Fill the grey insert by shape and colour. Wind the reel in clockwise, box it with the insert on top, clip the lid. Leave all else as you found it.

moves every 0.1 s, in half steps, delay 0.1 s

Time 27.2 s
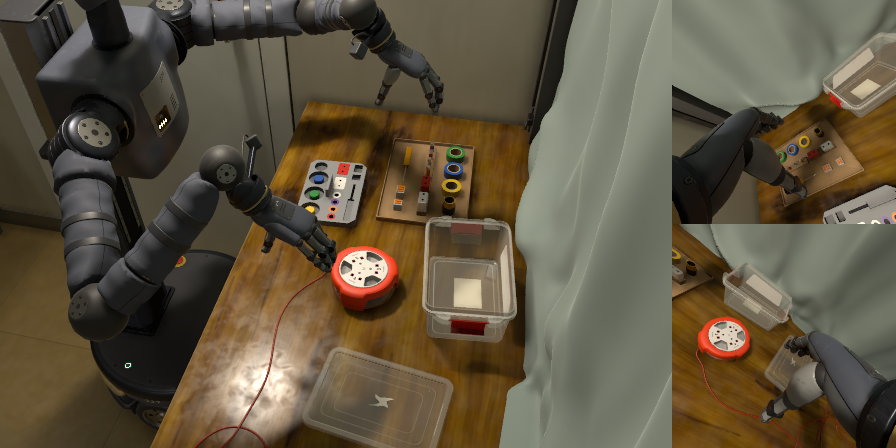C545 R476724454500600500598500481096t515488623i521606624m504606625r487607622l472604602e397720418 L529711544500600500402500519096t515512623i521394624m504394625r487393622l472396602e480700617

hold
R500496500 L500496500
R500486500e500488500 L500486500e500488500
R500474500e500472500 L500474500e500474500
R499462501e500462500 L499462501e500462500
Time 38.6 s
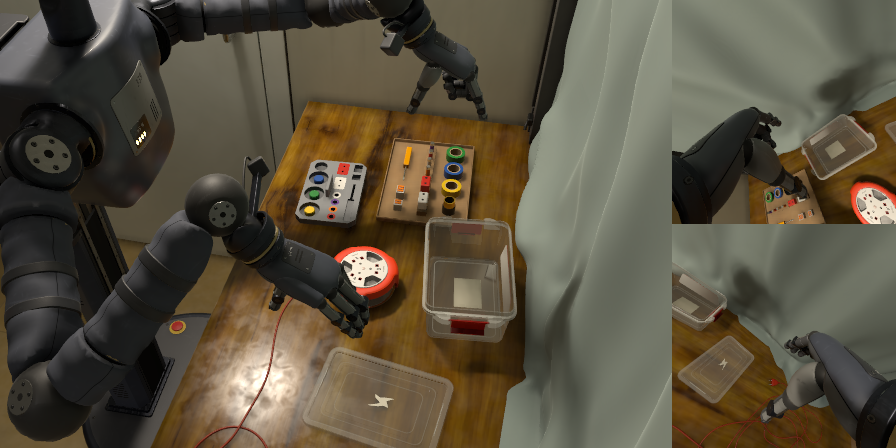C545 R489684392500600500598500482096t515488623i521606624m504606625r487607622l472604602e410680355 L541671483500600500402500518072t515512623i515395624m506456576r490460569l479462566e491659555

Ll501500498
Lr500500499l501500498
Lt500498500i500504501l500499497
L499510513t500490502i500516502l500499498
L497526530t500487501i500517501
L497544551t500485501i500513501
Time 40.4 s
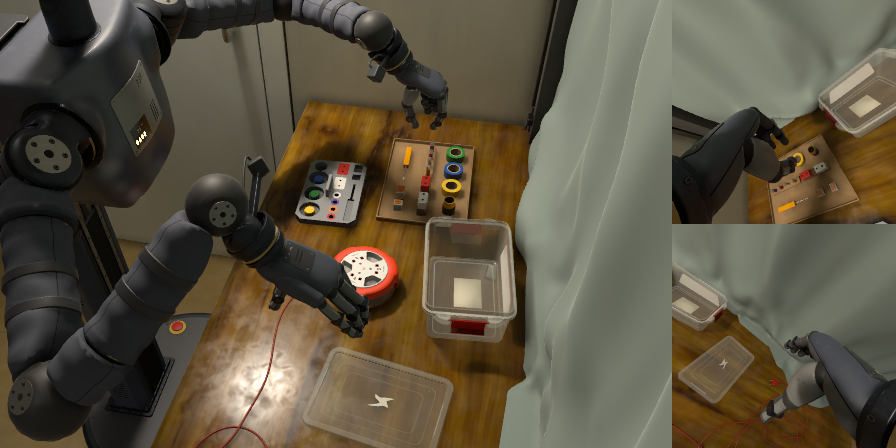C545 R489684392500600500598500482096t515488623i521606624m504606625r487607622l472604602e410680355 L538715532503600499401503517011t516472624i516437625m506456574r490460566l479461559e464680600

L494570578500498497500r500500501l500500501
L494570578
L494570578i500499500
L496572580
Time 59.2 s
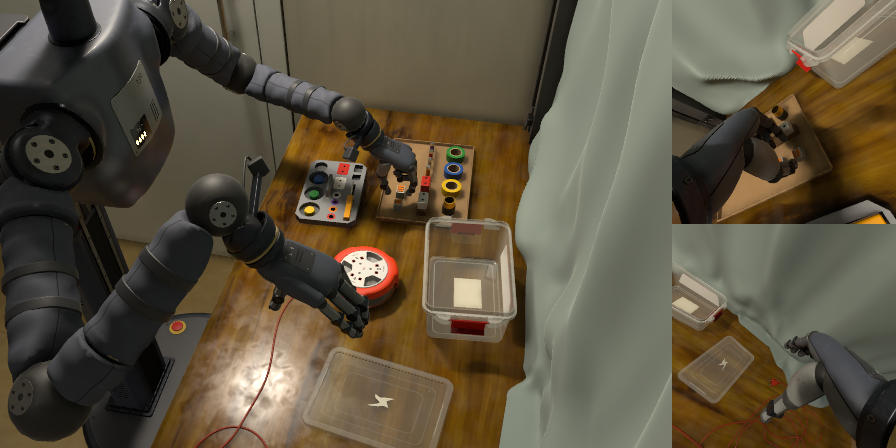C545 R489684392500600500598500482096t515488623i521606624m504606625r487607622l472604602e410680355 L526765536504600499401505516018t515476625i515430626m506456574r490460566l479461560e435720589

L501542499
L501532499
L500518500
hold
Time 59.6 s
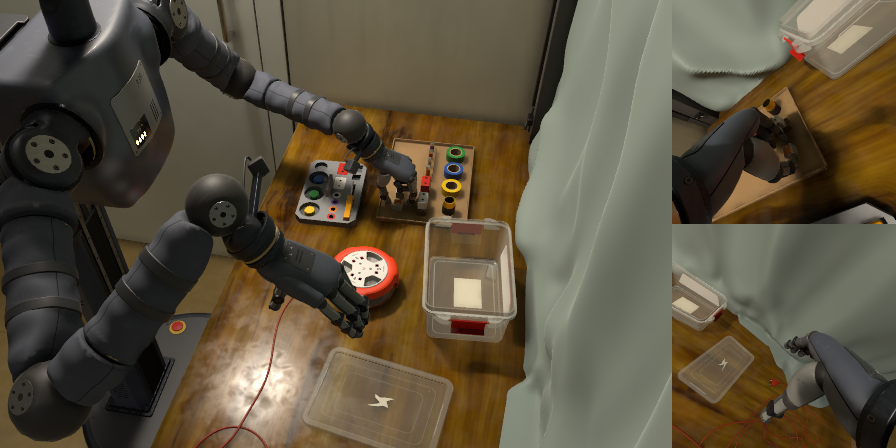C545 R489684392500600500598500482096t515488623i521606624m504606625r487607622l472604602e410680355 L526773536504600499401504516018t515476625i515430626m506456574r490460566l479461560e434722586

hold
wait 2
Lt500495500i500506500
Lt500494500i500507500
Li500507500
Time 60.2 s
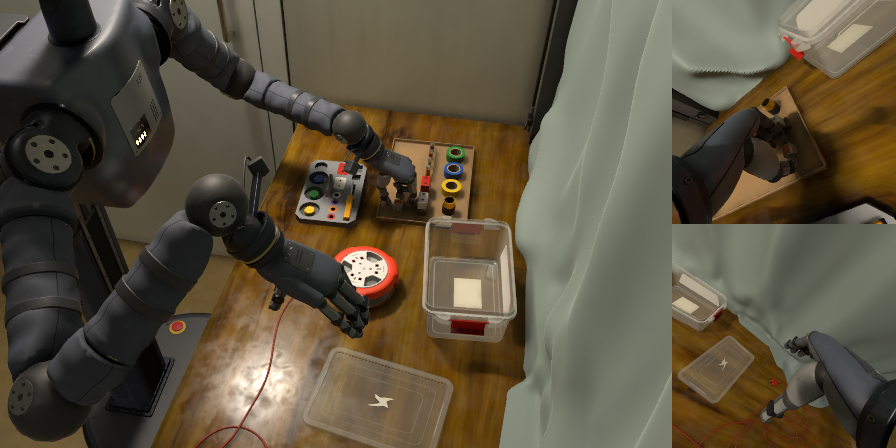C545 R489684392500600500598500482096t515488623i521606624m504606625r487607622l472604602e410680355 L526773536504600499401504516015t515474625i515432626m506457574r490460566l479461560e434722586

Lt500495500i501507500
Lt500496500i501507500
Lt500495500i501508500
Lt500496499i500506498
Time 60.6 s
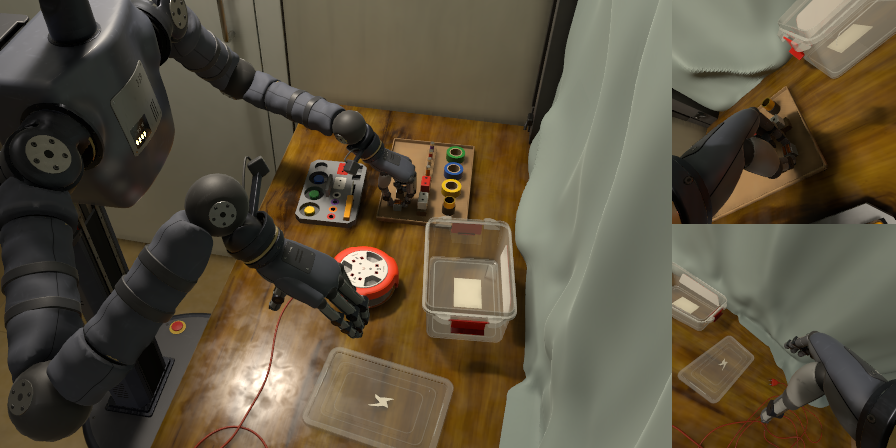C545 R489684392500600500598500482096t515488623i521606624m504606625r487607622l472604602e410680355 L526773536504600499401505516007t515470625i516439627m506457574r490460566l479461560e434722586

Lt501490497i502511496m500500497r500499498l500500498
Lt501485495i502515494r500500497l501500497
Lt501484495m500500497r500500497
Lt501483495i502516495m500500497r500500497l501499497
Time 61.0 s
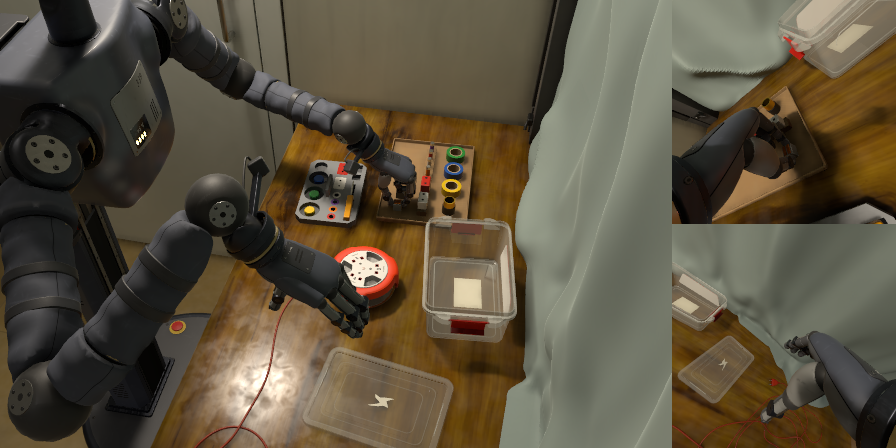C545 R489684392500600500598500482096t515488623i521606624m504606625r487607622l472604602e410680355 L526773536504600499401504516006t515469625i516441626m506456572r490460564l479461557e434722586

L500500500m500500497r500500497
Li503516494m500500497r500500497l500500498
Lt502484495m500500497r500500497l500500498
hold
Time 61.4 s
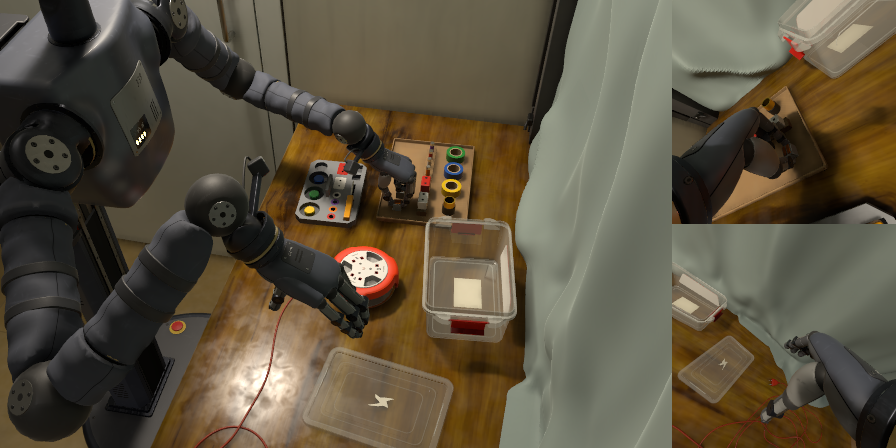C545 R489684392500600500598500482096t515488623i521606624m504606625r487607622l472604602e410680355 L526773536504600499401504516006t515469625i516441626m506456569r490460560l479460555e434722586

L500498500m500500497r500499497l500499498
L500484500
L499466501m500500497l500499498
L492444509m500500497r499499499
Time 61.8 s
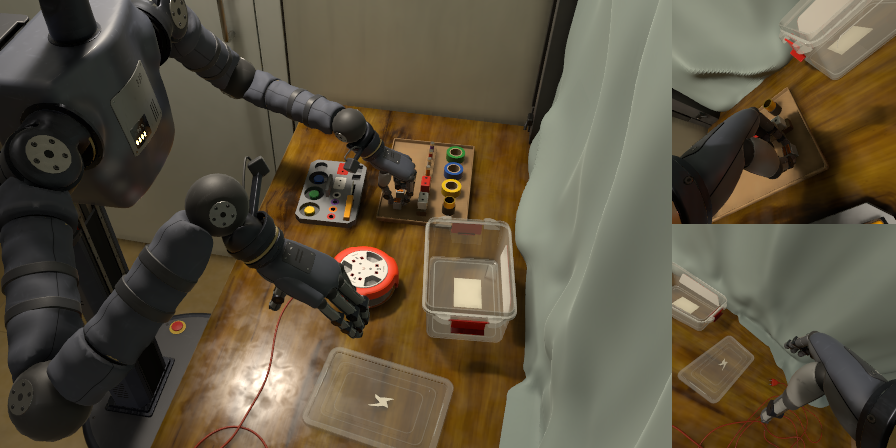C545 R489684392500600500598500482096t515488623i521606624m504606625r487607622l472604602e410680355 L526771536504600499401504516006t515469625i516441626m506456566r491459557l479459552e434722587

L483434519
L461448540501498501500
L441470560m500499499r500499499l500499499
L430488569
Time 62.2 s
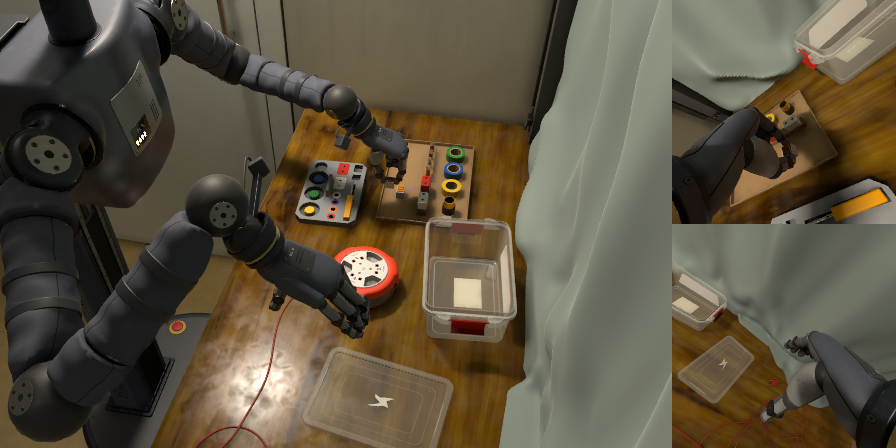C545 R489685391500600500598500482096t515488623i521606624m504606625r487607622l472604602e410680355 L520759542504600499401504515006t515469625i516441626m506456563r490458557l478459551e432717594

L430498569
L438506560500498500500
L450510549
L466518534
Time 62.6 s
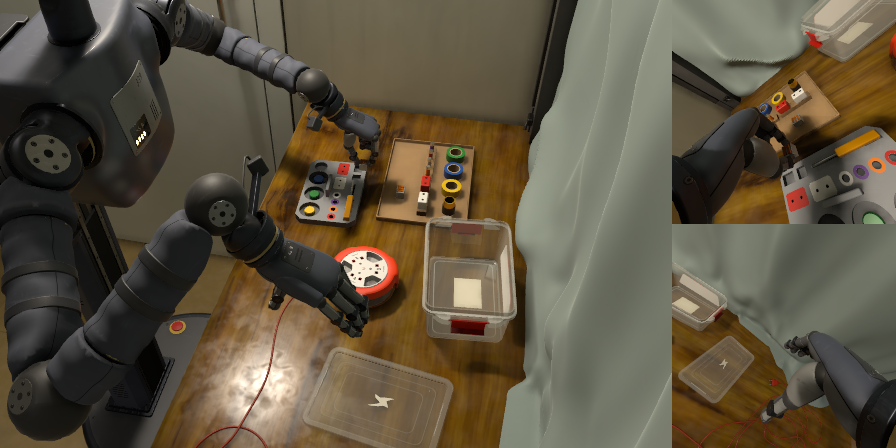C545 R489684392500600500598500482096t515488623i521606624m504606625r487607622l472604602e410680355 L506759556505600499401505514006t515469625i516441626m506455562r490458556l478458550e417706608

L483522519
L493516510
hold
hold
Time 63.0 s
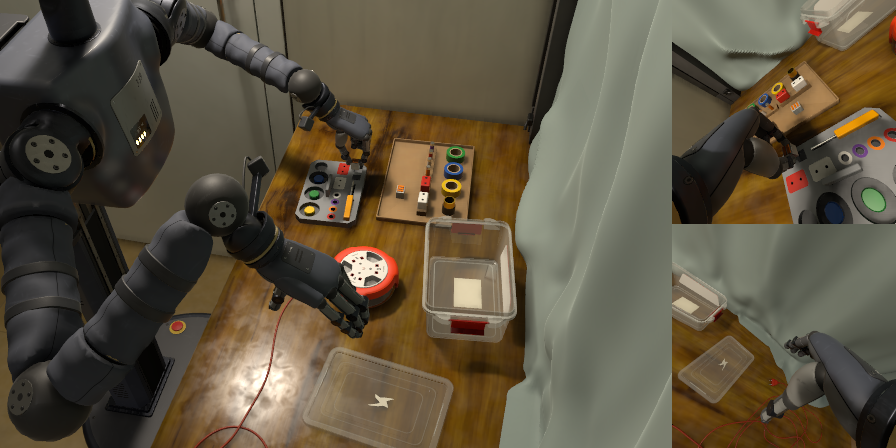C545 R489684392500600500598500482096t515488623i521606624m504606625r487607622l472604602e410680355 L502763560505600499401505514006t515469625i516441626m506455562r490458556l478458550e412702611

hold
L501512499
L501526499
L501532499
L501532499
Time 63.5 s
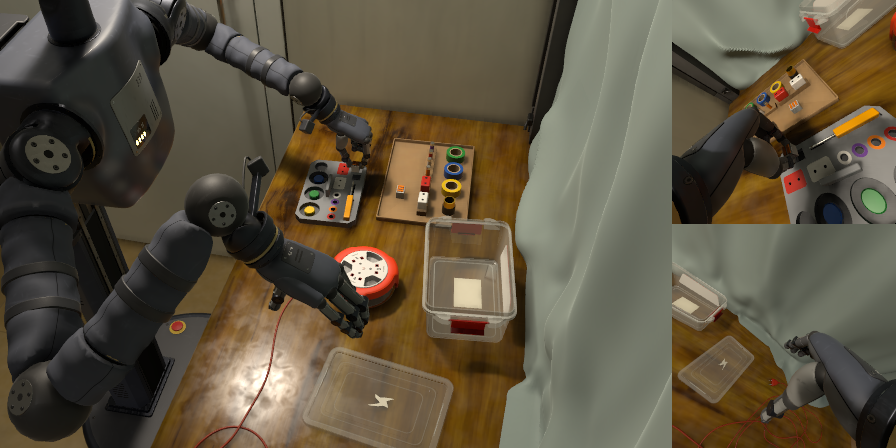C545 R489684392500600500598500482096t515488623i521606624m504606625r487607622l472604602e410680355 L503765560504600499401504514006t515469625i516441626m506455562r490458556l478458550e411704610

L500526500t503484495i502515495r500499500
L500516500
L500508500
hold
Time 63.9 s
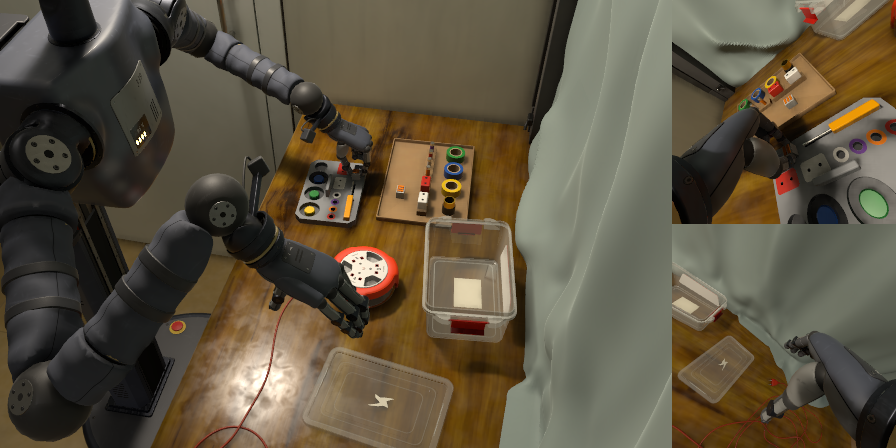C545 R489684392500600500598500482096t515488623i521606624m504606625r487607622l472604602e410680355 L503771560504600500401504514006t516469625i516440626m506455562r490457556l478458550e411707608

hold
L500504500
L500508500
hold
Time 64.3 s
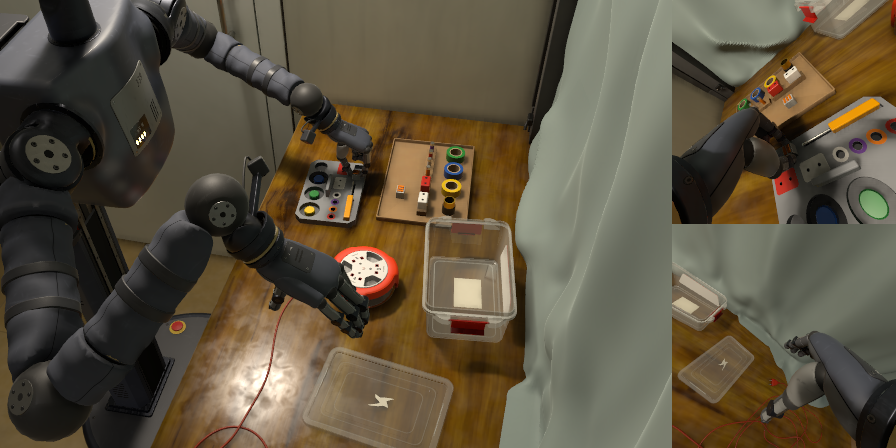C545 R489684392500600500598500482096t515488623i521606624m504606625r487607622l472604602e410680355 L503772560504600500401504514006t516469624i516440626m506455562r490457556l478458550e411707607

hold
L500500500t501488497i502512496
L500498500t500496499i500504499
Lt500501500i500499500
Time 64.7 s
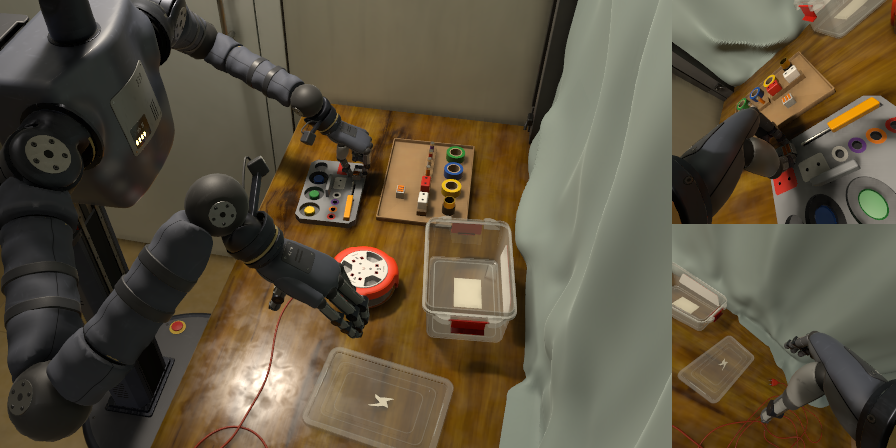C545 R489684392500600500598500482096t515488623i521606624m504606625r487607622l472604602e410680355 L503772560504600500401504514006t516469625i516440626m506455562r490457556l478458550e411707607

L500498500t500502500i500498500
Lt500503500i500497500
Lt500504500i499496500
Lt500507499i500492499m500501505r500502503l500502504
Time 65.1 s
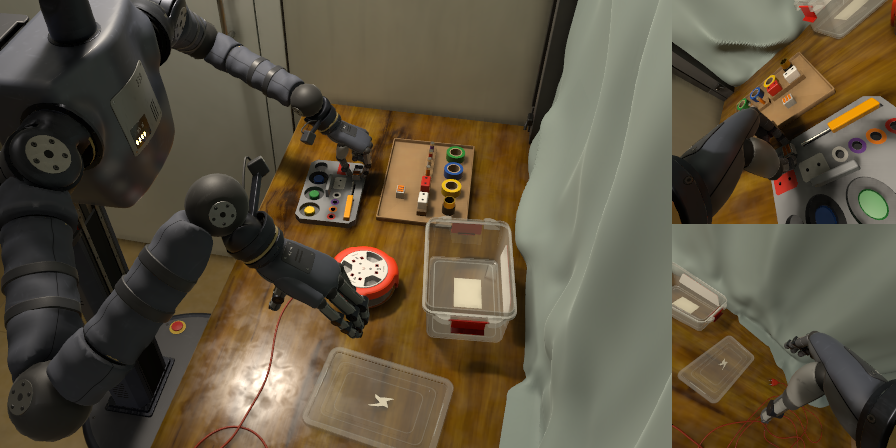C545 R489684392500600500598500482096t515488623i521606624m504606625r487607622l472604602e410680355 L503772560504600500401504514011t516472625i515437626m506455562r490457556l478458550e411707607

Lt500503500i500494499m500501504l500501503
Lt499501500m500501508r500502507l501502506
L499496501t499500500i499498500m500500505r500500504l501501503
L499480501i500499500m500500503r500500503l500500502
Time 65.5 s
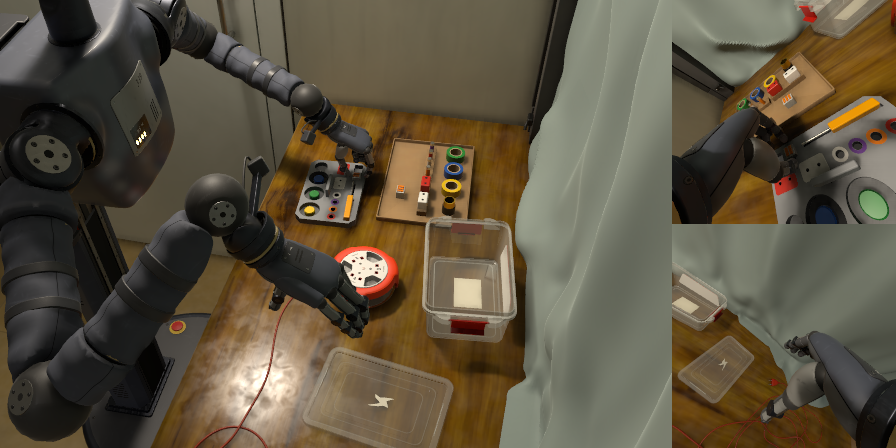C545 R489684392500600500598500482096t515488623i521606624m504606625r487607622l472604602e410680355 L503772560504600500401504514018t515476625i515431625m506456569r490459561l478460555e411707607

L504464498m500500502r500500502l500500502
L522454488m500500502
L547452478r500500502
L571470467m500500502r500500502l500500502
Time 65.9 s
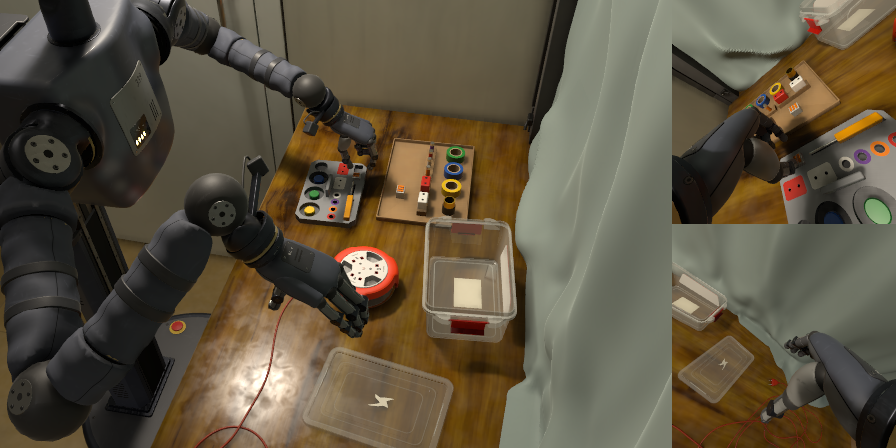C545 R489684392500600500598500482096t515488623i521606624m504606625r487607622l472604602e410680355 L506763558505600500401505514018t515476624i515430625m507456572r490459564l478460558e413705609

L586490456499502501500m500500502
L583502456r500501501
L570508464500502500500
L546516476
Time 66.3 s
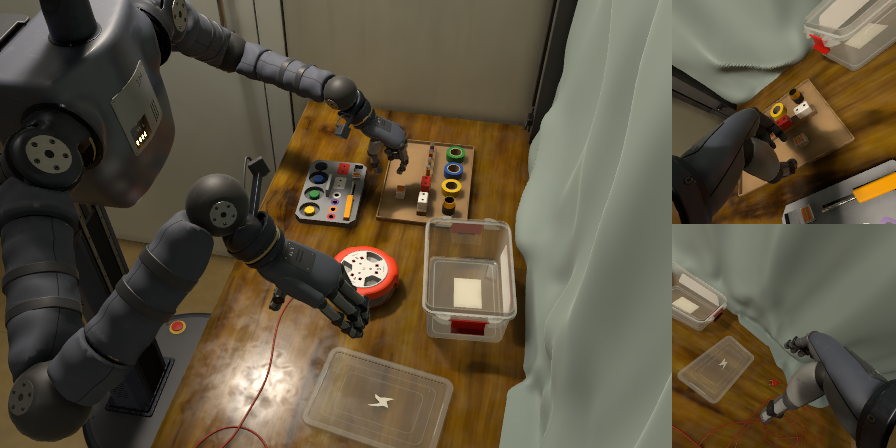C545 R489684392500600500598500482096t515488623i521606624m504606625r487607622l472604602e410680355 L523762550503600499401504515018t515476624i515430625m507456574r490460566l478460559e429712600

L525518487l501501500
L510514495
hold
hold
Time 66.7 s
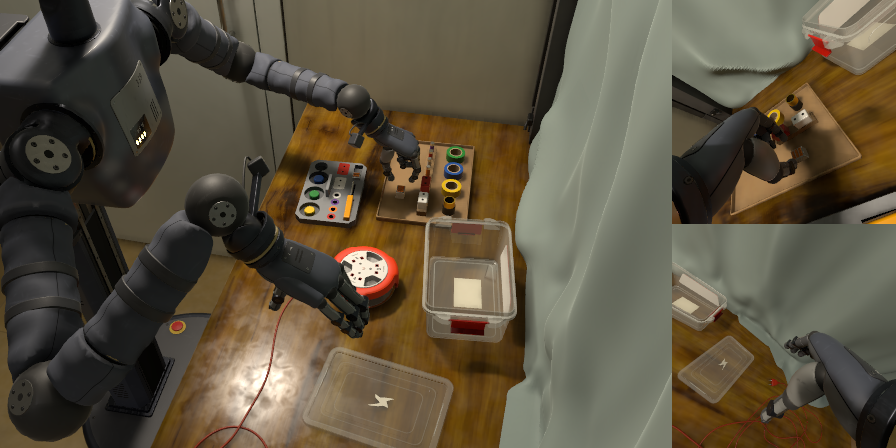C545 R489684392500600500598500482096t515488623i521606624m504606625r487607622l472604602e410680355 L528765547503600499401504516018t515476624i515430625m507456574r490460566l479461559e434716594

hold
L500518500
L500538500
L499542499
L500534500
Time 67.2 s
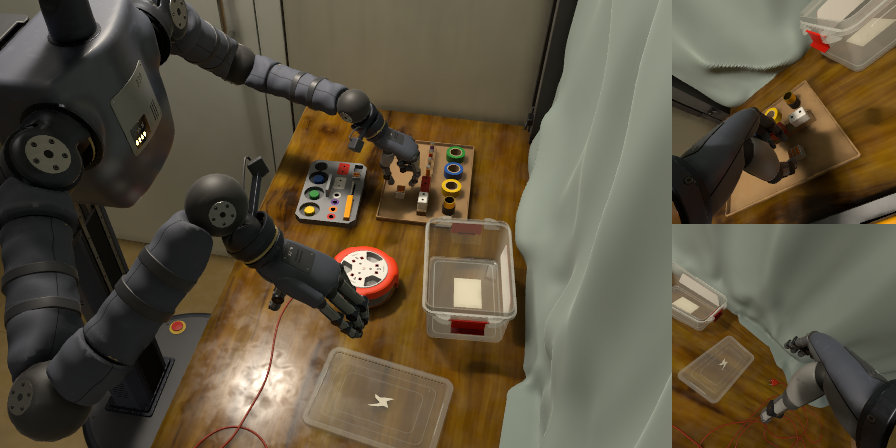C545 R489684392500600500598500482096t515488623i521606624m504606625r487607622l472604602e410680355 L528769547504600499401504516018t515476624i515430625m507456574r490460566l479461559e434717593

L500520500
hold
hold
hold
hold
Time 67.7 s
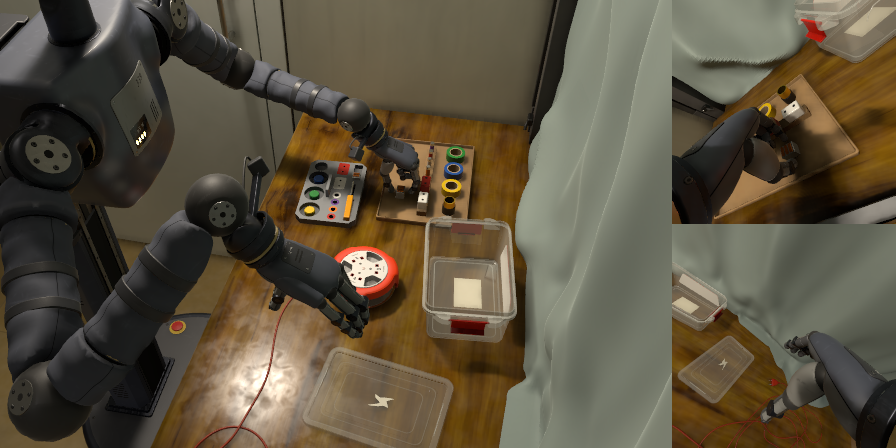C545 R489684392500600500598500482096t515488623i521606624m504606625r487607622l472604602e410680355 L529773547504600499401504516018t515476624i515430625m507456574r490460566l479461559e433718591

Lt500495500i500505500
hold
Li500505500
Lt500496500i500505500
Lt500496500i500505500
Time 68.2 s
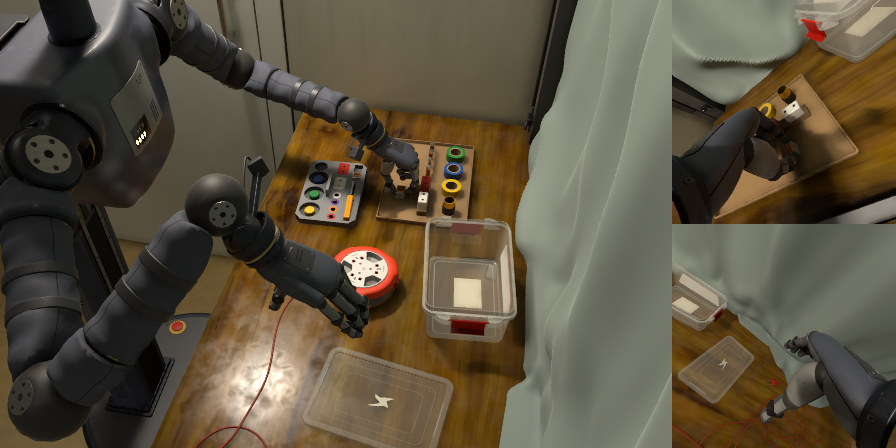C545 R489684392500600500598500482096t515488623i521606624m504606625r487607622l472604602e410680355 L529773547504600499401504516011t515472624i516435625m507456574r490460566l479461559e433718591

Li500505500
Lt500496500
Lt500496499i500505498
Lt501491497i502510496m500500497r500499498l500499498
Lt501486495i502514495r500500497l501500497
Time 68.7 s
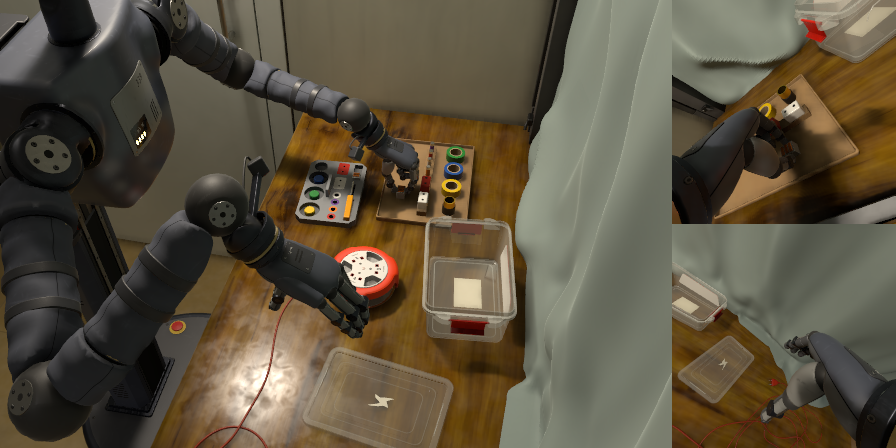C545 R489684392500600500598500482096t515488623i521606624m504606625r487607622l472604602e410680355 L529773547504600499401504516007t515469625i515438626m507456574r490460566l479461559e433718591

Lm500500497l501500497
Lm500500497r500500497l501500497
Li502513496m500500497r500500497
Lm500500497r500500497l500500498
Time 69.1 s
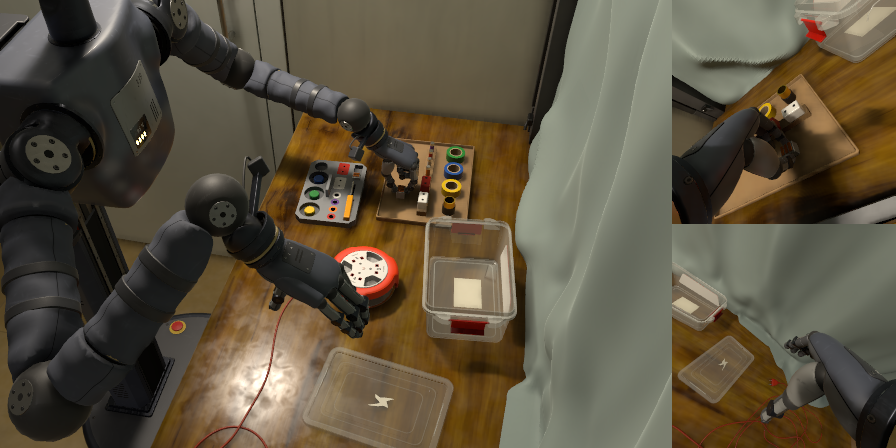C545 R489684392500600500598500482096t515488623i521606624m504606625r487607622l472604602e410680355 L529773547504600499401504516005t515468624i515439625m507456570r490460562l479461556e433718591

Lm500500497r500500497l500500498
L500492500
L500476500m500500497r500499497l500499498
L496456504
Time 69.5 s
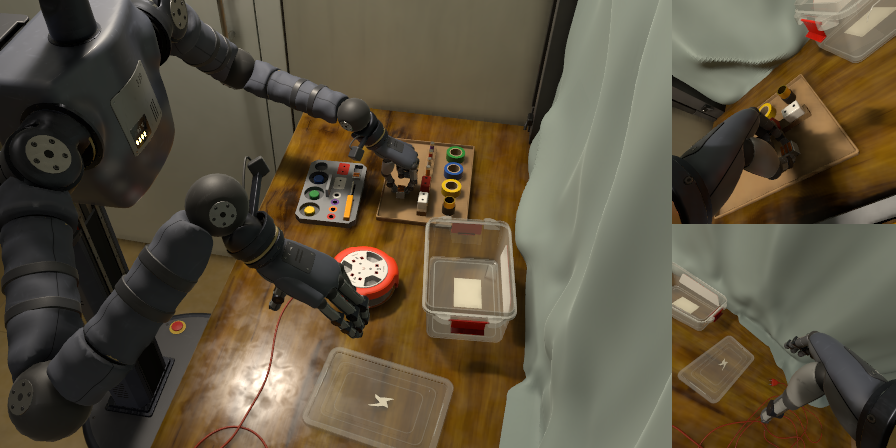C545 R489684392500600500598500482096t515488623i521606624m504606625r487607622l472604602e410680355 L529773547504600499401504516005t515468624i515439625m507456567r491460559l479461553e433718592

L489438509m500500497
L470438524m500499498r499499499l500499499
L447458544500500500500
L432480560500498500500e441444568
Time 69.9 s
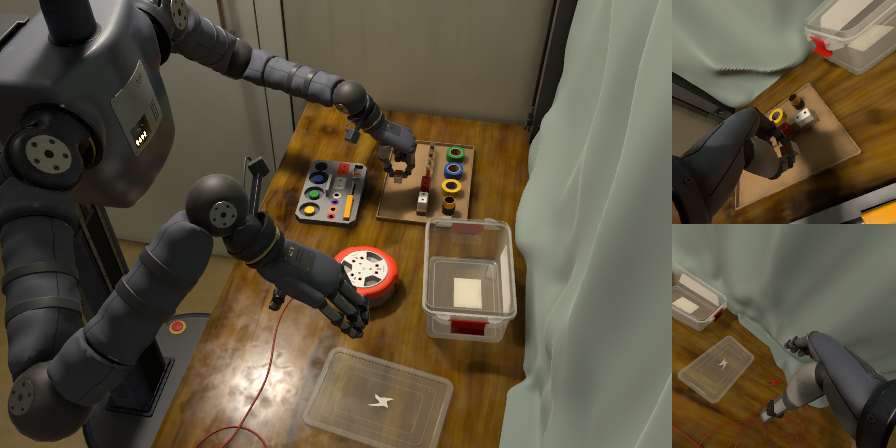C545 R489684391500600500598500482096t515488623i521606624m504606625r487607622l472604602e410680355 L525761549504600499401504515005t515468624i515439625m507456564r490459557l479460552e432714598

L425494565r500498499l500499499
L431502559499498501500
L442508550
L458514535500498500500
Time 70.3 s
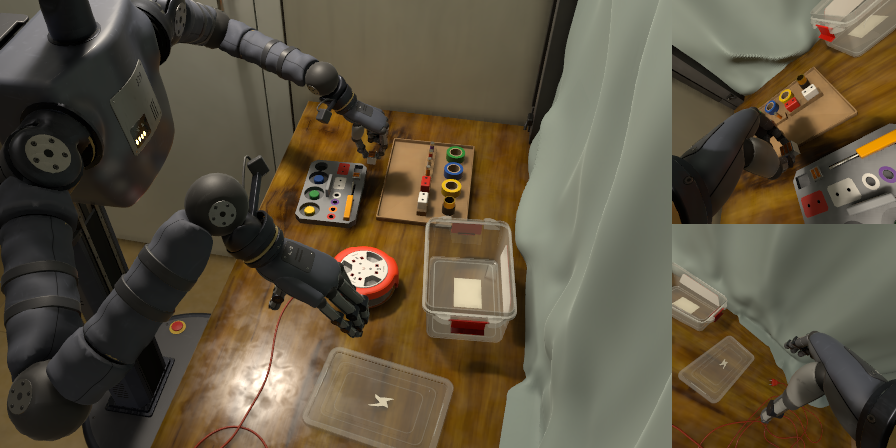C545 R489684392500600500598500482096t515488623i521606624m504606625r487607622l472604602e410680355 L510759563504600499401504514006t515468624i515439625m507455563r490457556l478458551e418701611

L476520521
L486518512
hold
hold
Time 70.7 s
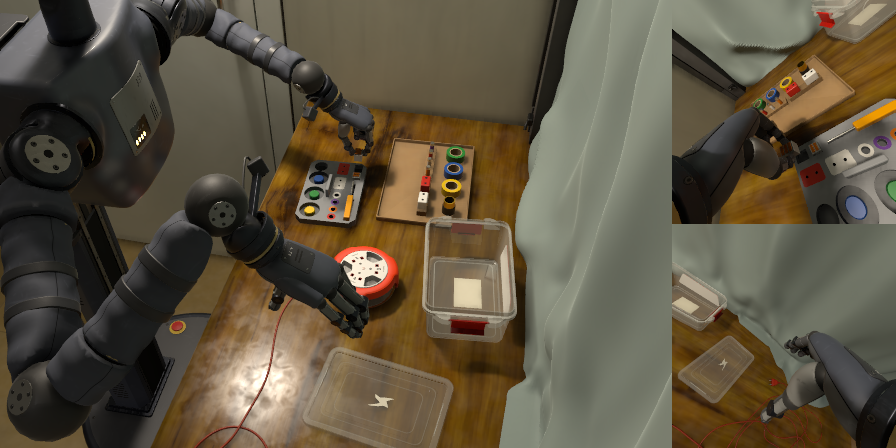C545 R489684392500600500598500482096t515488623i521606624m504606625r487607622l472604602e410680355 L504762568505600499401505513006t515468624i515439625m507455563r490457556l478458551e411697614

hold
L501514499
L501528499
L501534499
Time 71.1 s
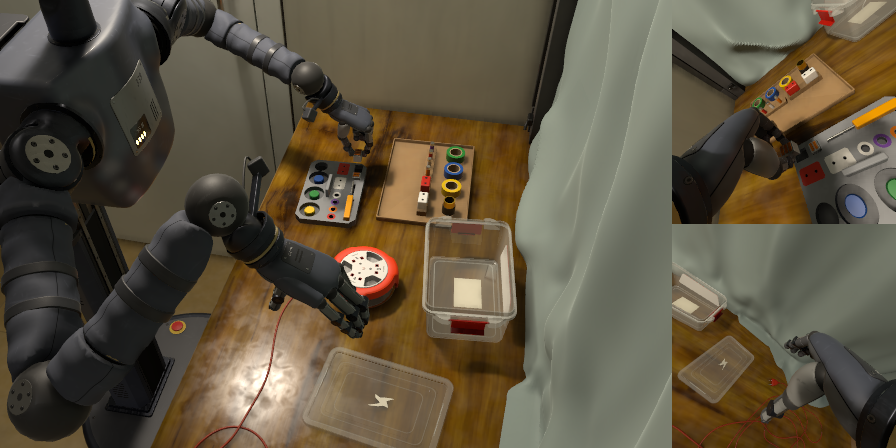C545 R489684391500600500598500482096t515488623i521606624m504606625r487607622l472604602e410680355 L504764568504600499401504513006t515468624i515439625m507455563r490457556l478458551e411697614

L500532500
L499524499
L499518499
L500508500
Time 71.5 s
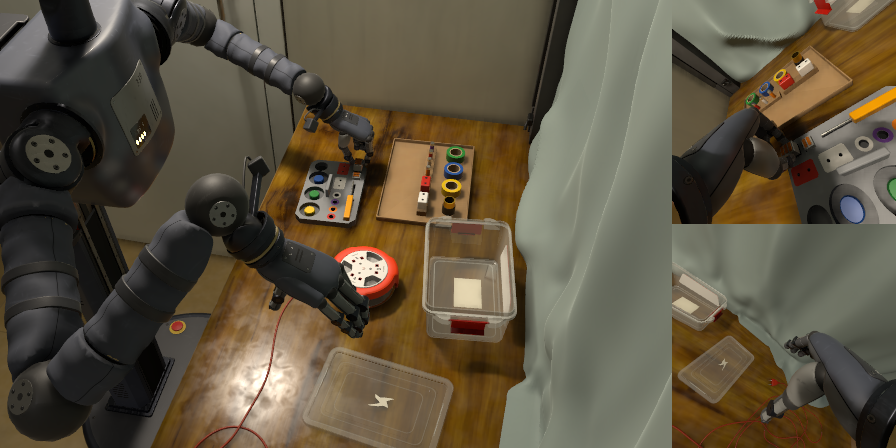C545 R489684392500600500598500482096t515488623i521606624m504606625r487607622l472604602e410680355 L504770568504600499401504513006t515468624i515439625m507455563r490457556l478458551e411702611

hold
hold
hold
L500504500
L500508500
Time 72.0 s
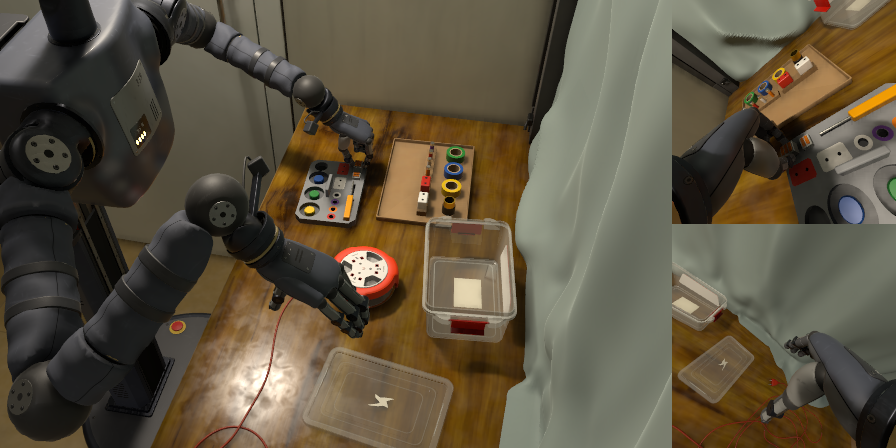C545 R489684392500600500598500482096t515488623i521606624m504606625r487607622l472604602e410680355 L504771568504600499401504513006t515468624i515439625m507455563r490457556l478458551e411702611

hold
hold
L500500500t501491498i502510497
L500498500t500497499i500504499
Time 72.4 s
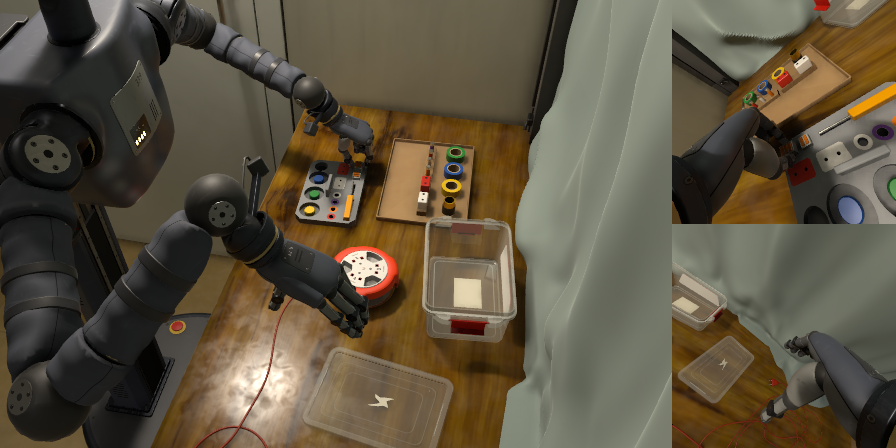C545 R489684392500600500598500482096t515488623i521606624m504606625r487607622l472604602e410680355 L504772568504600499401504513006t515468624i515439625m507455563r490457556l478458551e411703611

Lt500501500i500499500
L500498500t500502500i499498500
Lt500503500i500497500
L500498500t500504500i500496500
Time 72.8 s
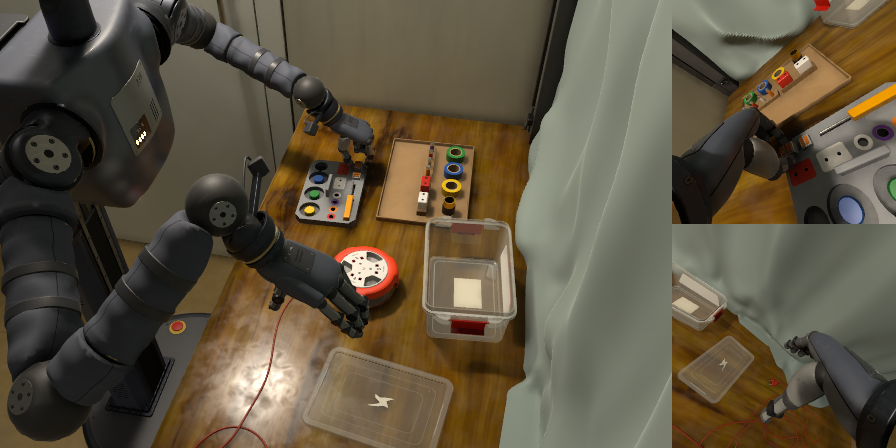C545 R489684392500600500598500482096t515488623i521606624m504606625r487607622l472604602e410680355 L504772568504600499401504513009t515470624i515437625m507455563r490457556l478458551e411703611

L500490500t500504500i500495500m500502503r500502504l500502504
L500478500m500501504r500501504l500501503
L500468500m499501509r500502507l501502506
L500466500i500499500m499500506l500501503
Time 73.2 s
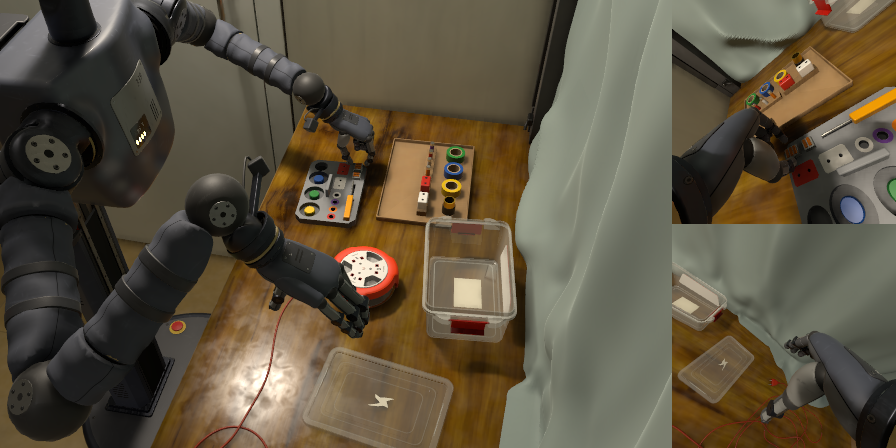C545 R489684392500600500598500482096t515488623i521606624m504606625r487607622l472604602e410680355 L504769568504600499401505513015t515474624i515432625m507456566r490458559l478459554e411701612

L499478501m500500505r500500504l500500503
L500492500m500500502r500500502l500500502
Lm500500502r500500502
Lm500500502
Lr500500501l501500501
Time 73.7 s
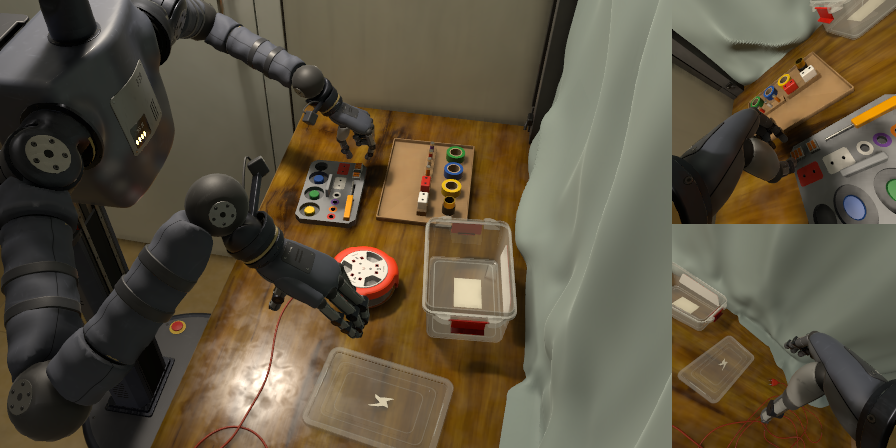C545 R489684392500600500598500482096t515488623i521606624m504606625r487607622l472604602e410680355 L504765568504600499401504513015t515474624i515431625m506457573r490459565l478460558e411699613

hold
L509492502t501509501i500491500
L524480506500496500500t501516500i500485500l500500501
L550478510501492501500t500514500
L577488513501488501500
